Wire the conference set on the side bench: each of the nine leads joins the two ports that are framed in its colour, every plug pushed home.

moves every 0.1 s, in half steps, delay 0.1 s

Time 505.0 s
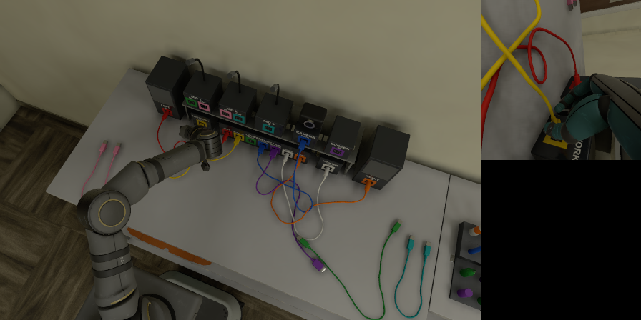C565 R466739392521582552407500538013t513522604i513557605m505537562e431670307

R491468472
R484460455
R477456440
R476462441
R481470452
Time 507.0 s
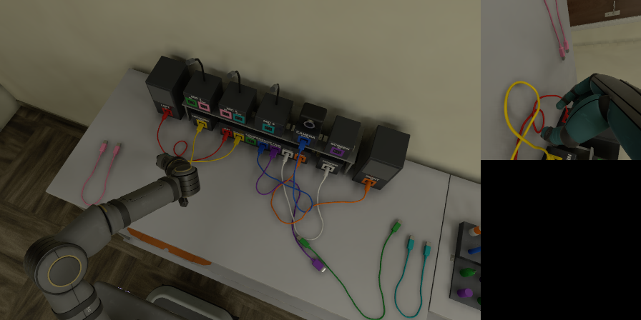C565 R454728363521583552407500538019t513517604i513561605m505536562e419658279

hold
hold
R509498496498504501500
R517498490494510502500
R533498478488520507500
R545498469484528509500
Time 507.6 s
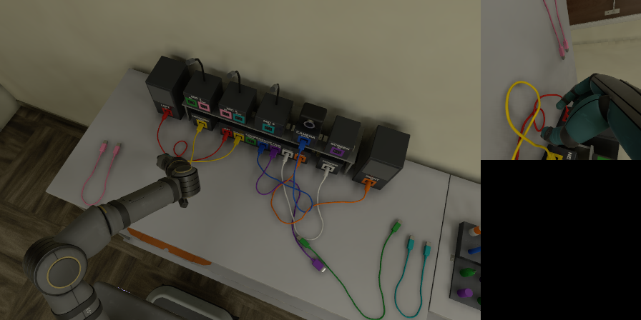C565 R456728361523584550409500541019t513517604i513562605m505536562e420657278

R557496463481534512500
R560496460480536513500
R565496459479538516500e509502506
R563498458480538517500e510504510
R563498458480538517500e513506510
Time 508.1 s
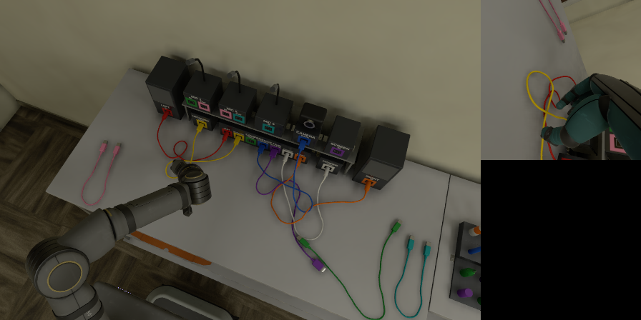C565 R469728352524592530423499564019t513517604i513562605m505536562e422657278

R566496458482538519500e520504510
R566498458484538519500e524506512
R566498458484538519500
R565498457486538521500
R566498458487538522500
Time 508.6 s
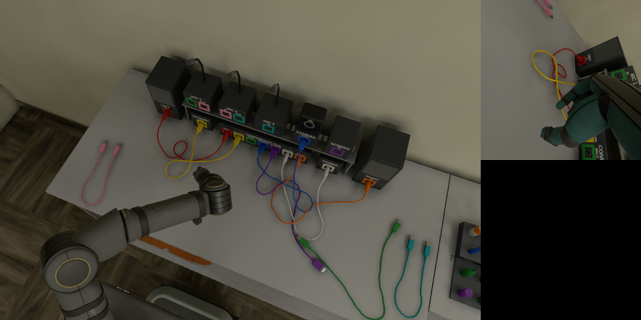C565 R483727342516598511445499584019t513517604i513562605m505536562e427658281

R568498457490538523500
R567498455490538523500e539512516
R567498455491538524500e541514515
R567498455492538523500e544514512
R567500455495538524500e549514509
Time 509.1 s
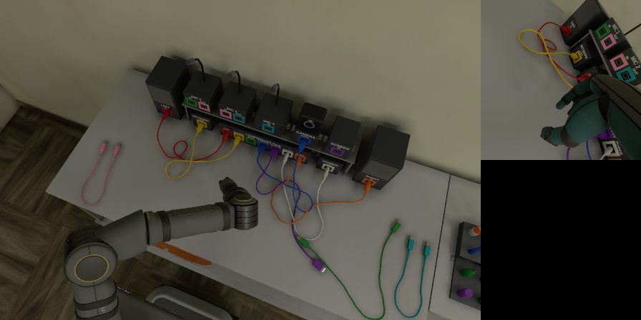C565 R497727332500600500473499596019t513517604i513562605m505536562e437660284

R567502453496538525500e552514506
R567504453499538526500e555514504
R567506453499538526500e557516503
R565506454501538524500
R567506453501538524500
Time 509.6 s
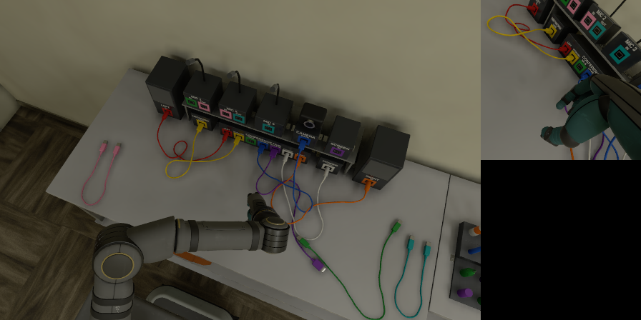C565 R511728321480598501503499600019t513517604i513562605m505536562e449664285

R567504453504538525500
R566506451505538524500
R566506451506538525500e558520487
R566506451508538524500e558524487
R565508449510538523500
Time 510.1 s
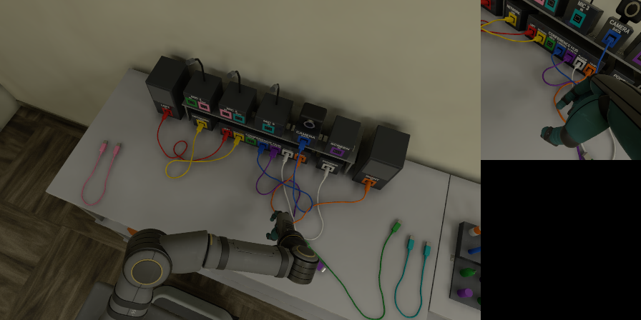C565 R525729311463592513532500595019t513517604i513562605m505536562e463668282

R563508451511538522500
R563508451511538522500
R563508451513538520500
R562510449514538519500
R560512450517538520500
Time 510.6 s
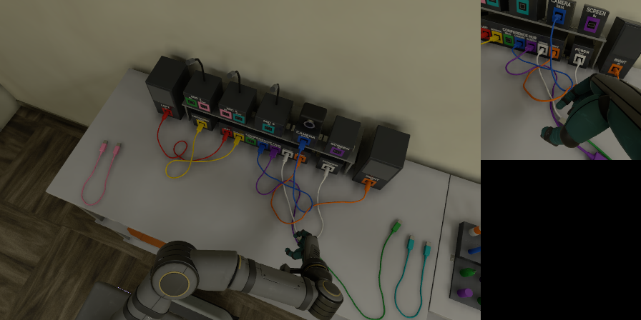C565 R540731300454583533558500581019t513517604i513562605m505536562e475672276

R557518453516538518500e542526473
R552522456516534515500
R541520467513528510500
R528516477510520507500
R514508489
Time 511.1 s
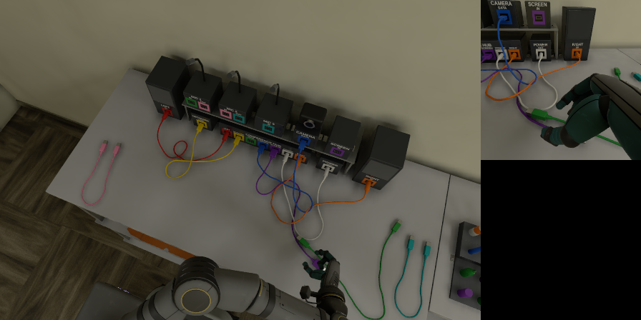C565 R551734291456572554577499563019t513517604i513562605m505536562e483677270

hold
R500500500
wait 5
R500500503
hold
hold
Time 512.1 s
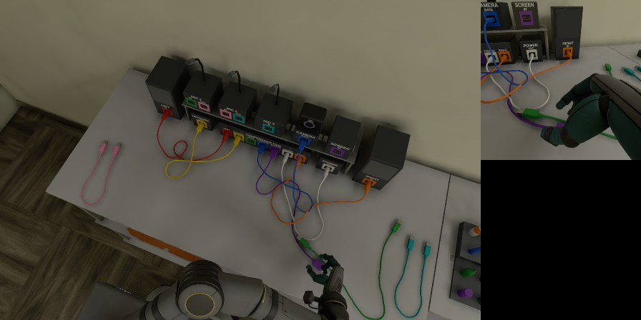C565 R552735290457571556579499561019t513517604i513562605m505536562e483677270

R498498501
hold
hold
R500506517500496500500t500505500i500495500
R502514533500492500500i500491500
R504522549500486500500i500496500
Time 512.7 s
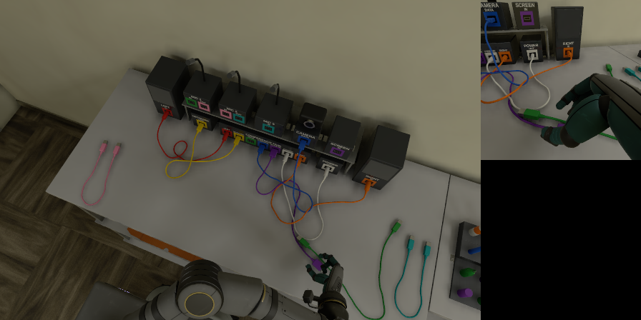C565 R552736292456570556578499562017t513519604i513559605m505536562e484678270

R505524554500486500500t500504500i500496500
R504526542500488500500i500497500
R501526524t500503500
R500526510t500503500
R500526503t500501500i500498500
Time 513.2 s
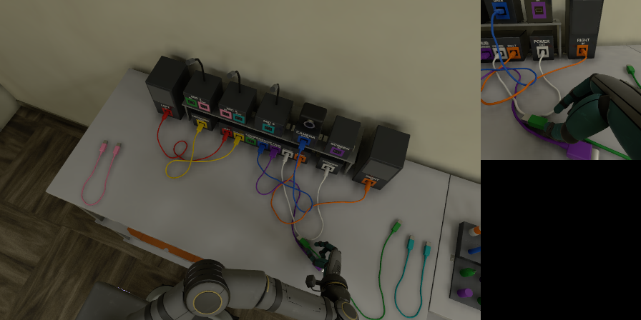C565 R553741301452571552573499569008t513524604i513553605m505536562e486683271

R501520502t500505499i501494498m500500499
R500514500t500499500i500499500m500501500
Rt500505499i501496499m500500499
Rt501506499i501495499m500500499
R497500500t500503499i500498499e498504507
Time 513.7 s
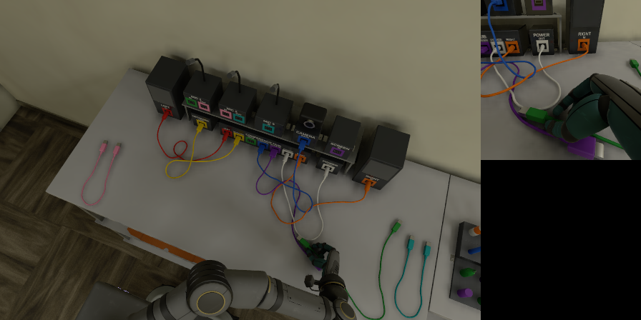C565 R553745301452570552573499569003t513527604i514549604m505537562e487685271

Rt500496501i499505501m500500501
R494500499t499492501i499511501
R494500499t499492501i499509501
hold
R497500500
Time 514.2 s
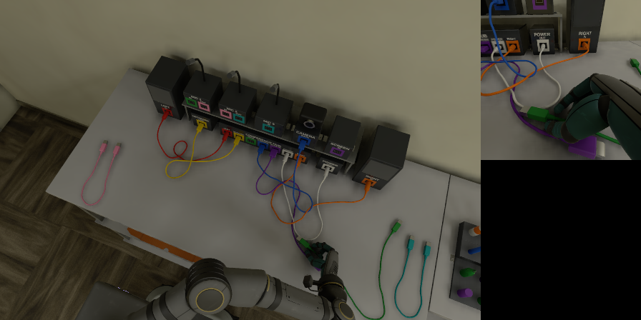C565 R552745301452570552573499568010t513523604i513556605m505537562e486685272

R495500504
R492500506t500498501
R490500510
R488500511
R490500513
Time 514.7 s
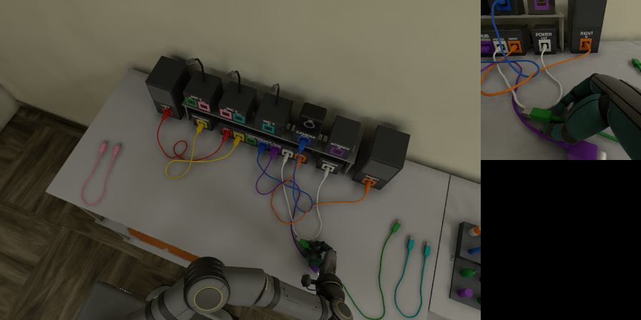C565 R550745302452570552573499569013t513521605i513556605m505537562e485684273

R491500512
hold
hold
Rt499500499
Rt499504499i500499500
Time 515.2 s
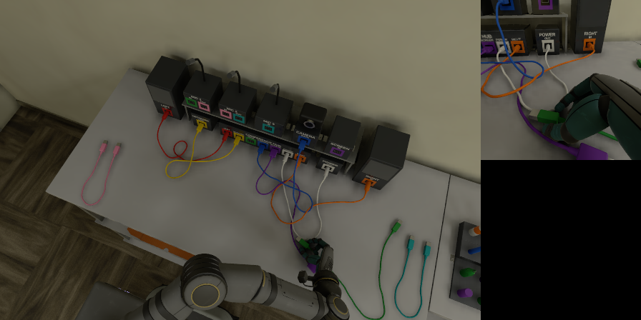C565 R549745303452570552573499569013t513521605i513556605m505537562e484683274

Rt499506500i500497501
hold
Rt500504500i500496500
Rt500506500i501493500
Ri501493500
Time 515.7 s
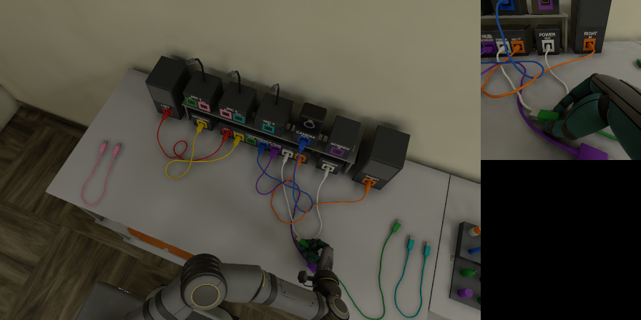C565 R549745303452570552573499569005t513527605i513552606m505537562e484683274

Rt499501500i500495500
Rt500505498i501494498m500500499
Rt500510496i501490495m500500497
Rt500509497i501493497
Rt500507498i501495498m500500497
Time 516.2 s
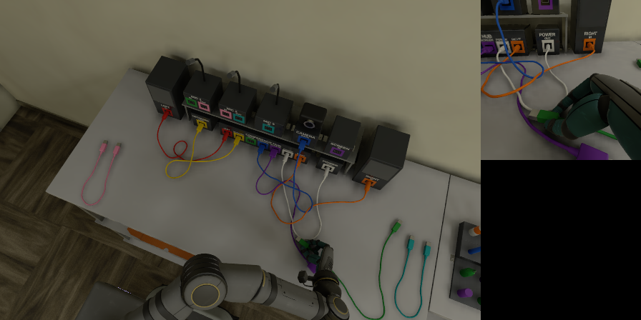C565 R549745303452570552573499569003t513528605i513550605m505537560e484683274

Rm500500497
hold
Rm500500497
hold
hold
R500492500t500510497i501490497m500500499
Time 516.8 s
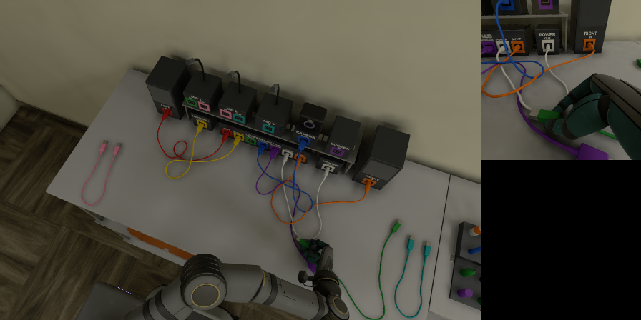C565 R549745303452570552573499569003t513528605i513550605m506537556e484683274

R500484500t501515495i502486495m500501498
R500468500
R496456501t501515495m500501498
R484444502500502500500
R468440507500504500500
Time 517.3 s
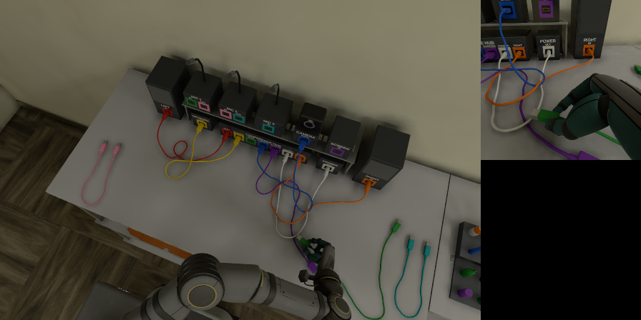C565 R548738303452571552573499568003t513528604i513550605m506538554e481679274

R440442513500508500500e432436523
R419446518500514500500e409426525
R405452523500520500500t502517494i503484494m500500499e390418517
R401458528498526501500t502520492i503481492e378416501
R401464534500534503500t503522491i504479490e368416484
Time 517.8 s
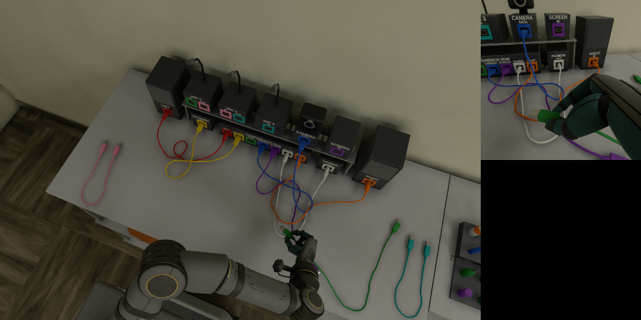C565 R531726308459571558581499558002t513529604i516550606m506538553e461662277

R400470537501540502500t503525489i501476488e363420463
R409478535501540502500t507526487i498474485
R418482534500538500500t509525489i502475487e392438416
R425486531498532501500t509520492i501481491e413452410
R435490526500528503500t509514495i501487495e426470431
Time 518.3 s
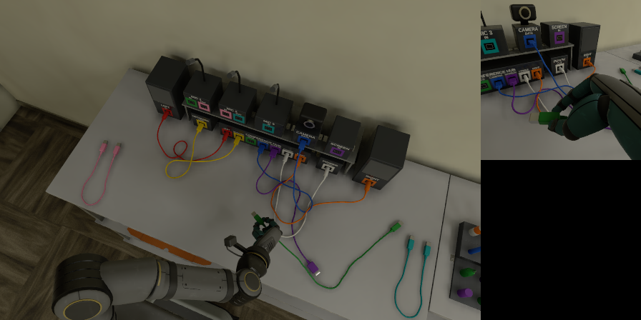C565 R512720316478570568595499532002t511529604i515549605m506538552e434646263

R450492523500522503500e437490465
R471494514t505515495e458498487
hold
R498498504
R500500503500500500500t499514495
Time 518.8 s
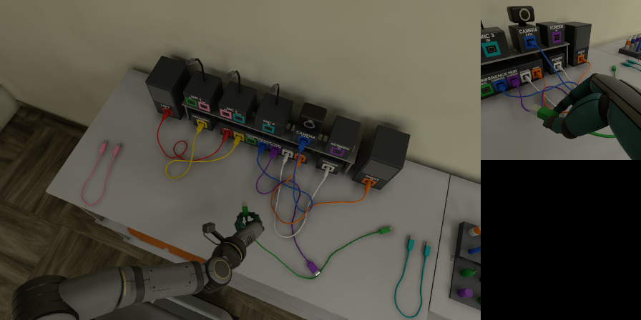C565 R506719318485570569598500522002t517529604i513550605m506538552e426645259

hold
R501500502
R502498506500502500500
R502498519500506500500
R499496538500512500500
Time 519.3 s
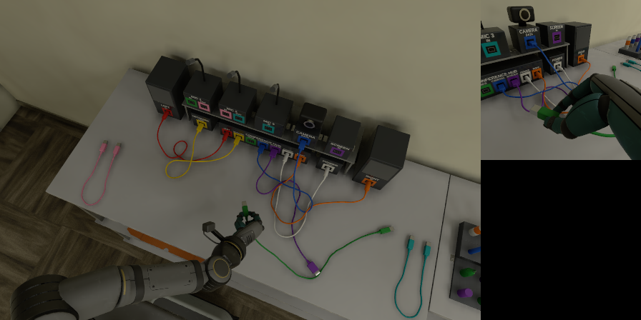C565 R506719319486570570598500521002t516529604i513550605m506538552e425645259

R500492567500522500500
R499490593500532500500
R497492610500538500500
R496500615500540500500t499517494i503483493
R498516614500540500500t500520492i504480491
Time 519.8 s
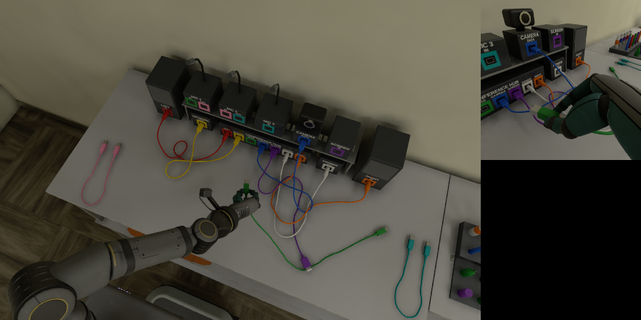C565 R506718339502571571600500497002t516529604i513550605m506538552e422649267

R498534608502538499500t500523490i504477489
R495556601502536499500t501526488i505474487
R492572596500532500500t502528486i506472485
R490578590501528502500t502529485i505471484e508578584
R493572580501524502500
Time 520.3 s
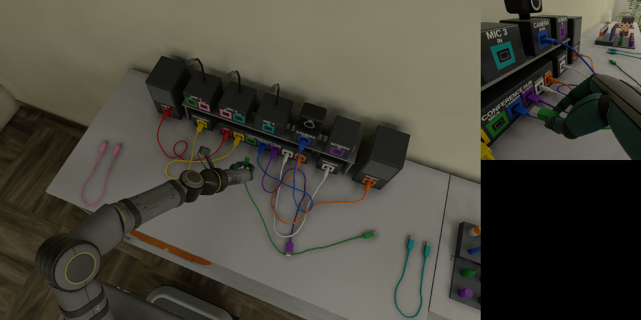C565 R505730362521570568596500470001t515530604i513550605m506538552e426661284

R497558570500518500500
R502540556500512500500t502527486
R506522538t501522491i504477489
R507508522t500517493i503482492
Rt499513495i502485494
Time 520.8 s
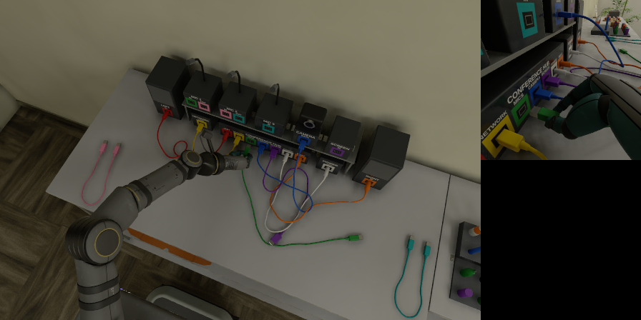C565 R506739374527570566592500462002t514529604i513550605m506538552e429672293

hold
hold
hold
hold
hold
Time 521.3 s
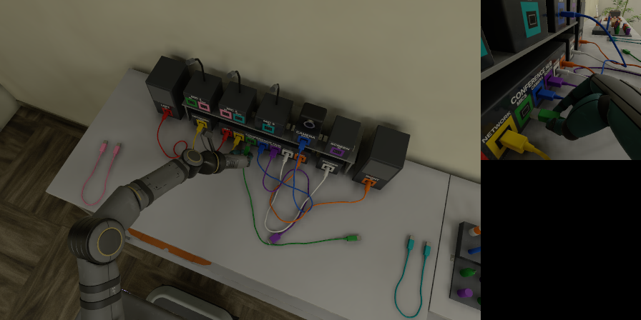C565 R506739374527570566592500462002t512529604i513550605m506538552e430673293

R502498499
hold
Rt503514495
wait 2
R501500502499506498500t501513496i502486495
R500500507500510497500t501512496i502487495
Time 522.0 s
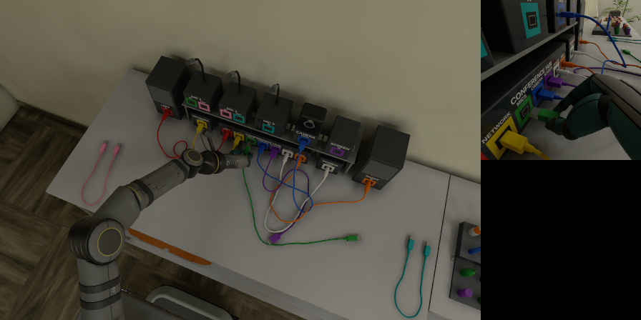C565 R506739374527570566592500462002t513529604i513550605m506538552e430673293

R500502510500514497500i502488496
R500502510500514497500t501512496
R502502506t501511497
R503500508499504498500e512506503
R505500506i502489496
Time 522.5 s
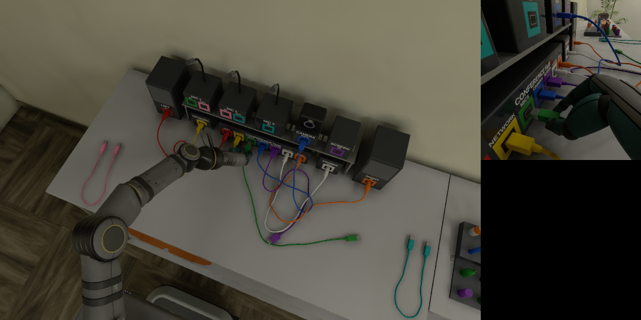C565 R506739376534570563589498454003t513529604i513550605m506538552e431676295

R504498509
R505498506
R505500506
hold
hold
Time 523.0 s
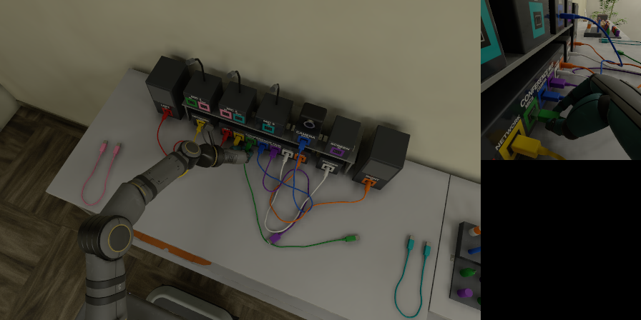C565 R507739377535570563589497454003t512529604i513550605m506538552e433677296

Rt503512496i502488496
Rt503514495i502486495
Rt504516494i503484494
Rt504520492i504479491
R501498502504502505500t504524489i504475488
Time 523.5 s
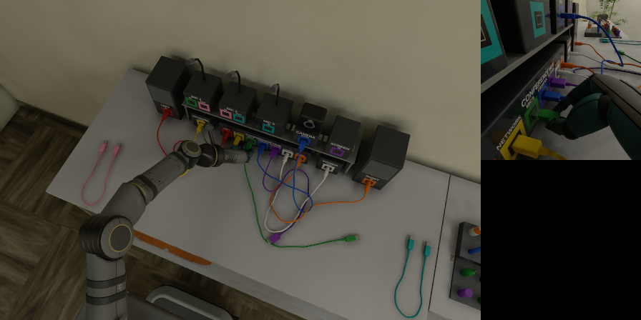C565 R507739377535570563589497454002t513529604i514550605m506538552e433677296

R501498502504504509500t504525489i504474487
R502498503504508509500t504523490i505477489
R502502506502508506500t505525489i505474487
R500502510501508502500e516510505
R500502510501508502500
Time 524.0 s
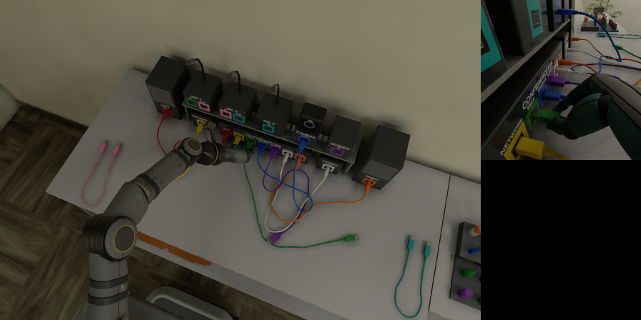C565 R507739378534570563586503450002t512530604i513550605m506538552e435677296

R503500510500508500500
R503500510
R506500511
R506500511
R506500511
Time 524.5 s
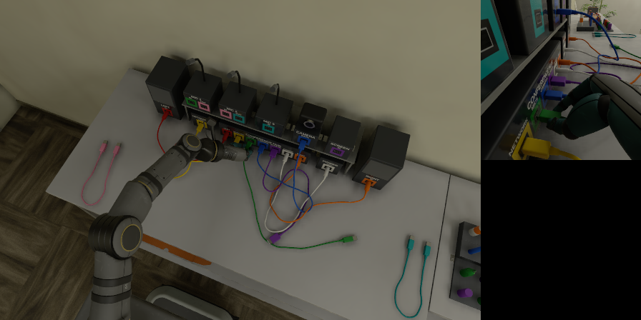C565 R507739379537570561584502446001t511530604i513550605m506538552e437679297

hold
hold
hold
hold
R503502510
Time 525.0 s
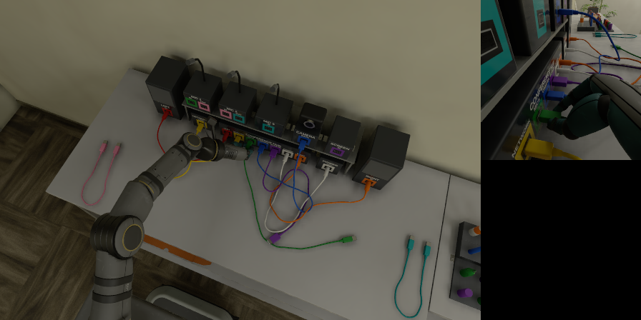C565 R507739380537570561584502446001t511530604i513550605m506538552e437680297

R504502512t507524488
R505502516
R505502516
hold
Rt507518493i504480492
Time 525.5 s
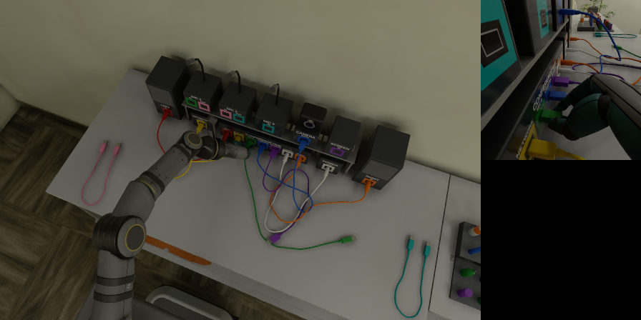C565 R508739381537570561584502446001t510531603i513551606m506538552e438681297

R503502510t503506499i501493498
R502502506t501499500i500499500
R501502502t501498500i500501500
Rt501497500
R499502496t501497500i500501499
R499500496t501494500i500504499m500500501
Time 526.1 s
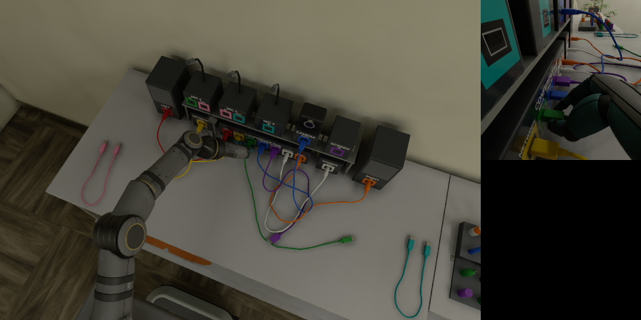C565 R508739381537570561585502447005t510529603i513554606m506538552e438681297

R498498494t501494501m500497503
R498496494m500499505
R498492494t501495501i500502500m500500505
R498486491t501496500i500502500m500500505
R495478484t501495500i500504500m500500502
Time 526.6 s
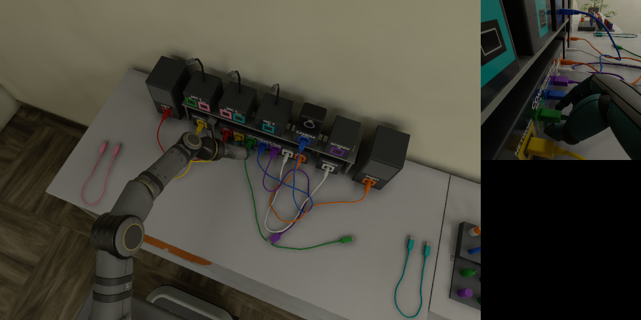C565 R507739380537570561585503447013t512522604i513558605m506537557e437679296

R491470472t501496500i500503500m500500502
R482460456m500500503
R477456440
R476462441
R481472452
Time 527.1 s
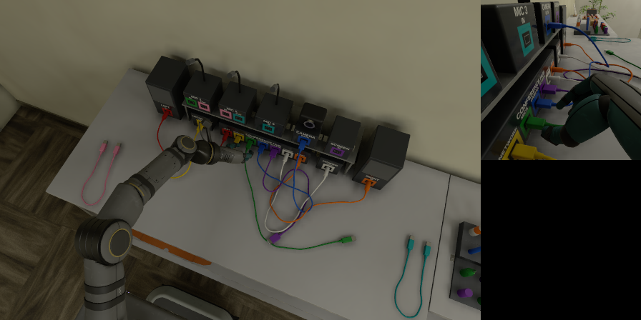C565 R503731372537570562585503447019t513517604i513562605m506536562e432667289

R490484473
R496492488500502500500
hold
hold
hold
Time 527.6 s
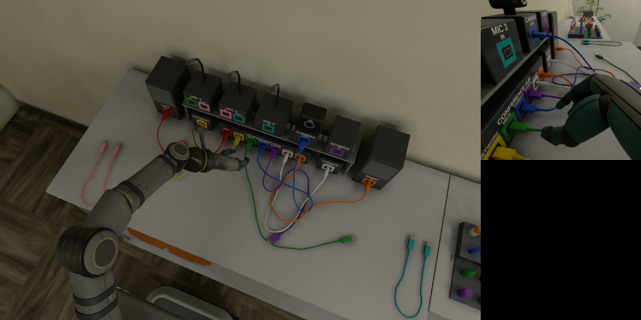C565 R501728367537570561584503446019t513517604i513562605m506536562e431663286

R510488493500502500500
R520474483500506500500
R538450467500514500500e507480482
R553432453500520500500e513476478
R566424441500524500500e518474474
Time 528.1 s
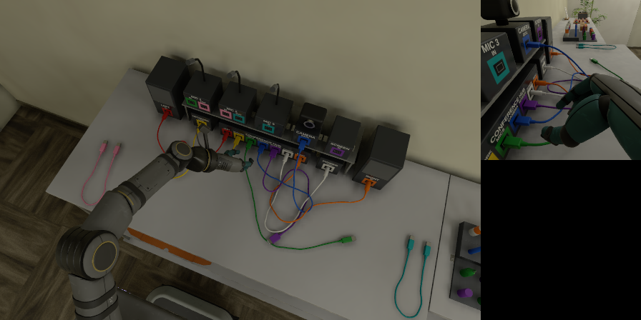C565 R507721362541570559580503440019t513517604i513562605m506536562e432660284

R574428432498528501500
R581446425498532501500
R587466420497534500500
R592486416499536498500
R596500414499536498500
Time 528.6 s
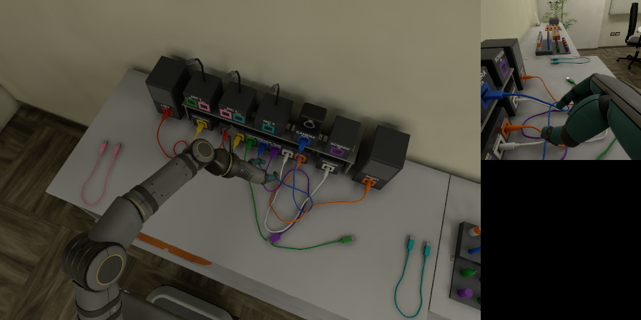C565 R525710345554570546564502423019t513517604i513562605m506536562e439657280

R596512414499536498500e536520515
R597520416500536500500e540526520
R595528417500536500500e552530519
R594536418498536501500e561532515
R587550423497534500500e568538511
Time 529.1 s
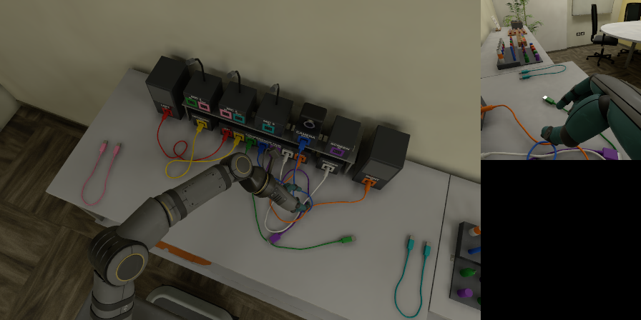C565 R547714325565570529540502408019t513517604i513562605m506536562e449663284

R580564430497530500500e570544510
R569578439499526498500e563550511
R557584450500522500500e560552507
R541574465500516500500e546546505
R526554475500510500500
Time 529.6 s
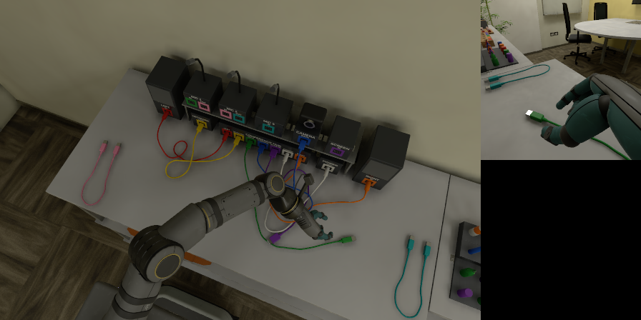C565 R562731312569571515521500402019t513517604i513562605m506536562e463673286

R513530488
hold
hold
hold
R514506495500502500500t500503500i500498500
R528514491t500502500
